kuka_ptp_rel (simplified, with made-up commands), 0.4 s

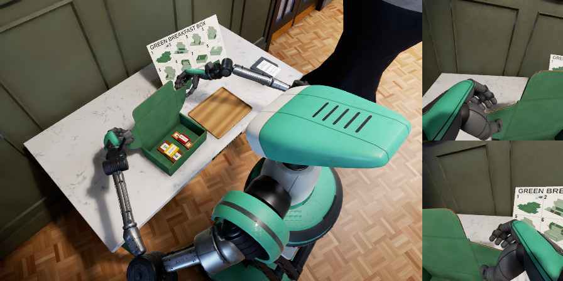R joints 40 51 -31 101 66 -45 48, 601 -179 986, 16 69 -70, 99 -14 10, 50, tips 15 14 124, 21 79 126, 4 79 125, -13 80 122, -28 82 109. L joints 48 49 -41 99 64 -42 52, 611 139 988, 15 -70 -70, -99 -11 -10, 30, tips 15 -25 124, 21 -70 125, 4 -69 125, -13 -70 121, -28 -72 109. Torso joints 264. Base. Camera 28 409 1864, 30 -44 -85, -80 -60 3

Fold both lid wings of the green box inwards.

R: GRIP(35.3)
R: SET_thumb({thumb_x 0.0, thumb_y 7.1, thumb_z 0.0})
R: SET_index({index_x 0.0, index_y -8.9, index_z 0.1})
R: SET_middle({middle_x 0.0, middle_y -8.3, middle_z 0.1})
R: SET_ring({ring_x 0.0, ring_y -8.8, ring_z 0.0})
R: SET_little({little_x -0.1, little_y -10.6, little_z 0.0})
L: PTP_REL {A1 0.07, A2 0.00, A3 0.02, A4 0.04, A5 -0.01, A6 -0.09, A7 0.06}
L: GRIP(16.4)
L: SET_thumb({thumb_x 0.0, thumb_y -7.5, thumb_z 0.0})
L: SET_index({index_x 0.0, index_y 6.7, index_z 0.2})
L: SET_middle({middle_x 0.0, middle_y 8.6, middle_z 0.1})
L: SET_ring({ring_x 0.0, ring_y 8.6, ring_z 0.1})
L: SET_little({little_x -0.2, little_y 8.6, little_z 0.1})
